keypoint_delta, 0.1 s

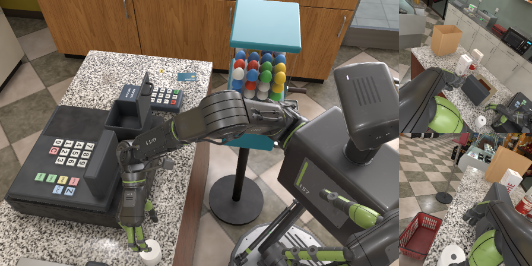R -140 866 349, 25 93 -26, -24 -20 -95, 77, tips 15 1 124, 24 93 125, 6 92 125, -10 40 66, -21 39 59. L 165 485 208, -63 57 53, 60 -9 80, 96, tips 15 12 123, 21 -106 124, 4 -106 125, -13 -107 122, -28 -104 102. Camera 1019, 0 78 62, 100 0 0

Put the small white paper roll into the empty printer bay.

R495537489498499501508502508t500500500i500500500m500500500r500500500l500500499 L500500501501500500501499500
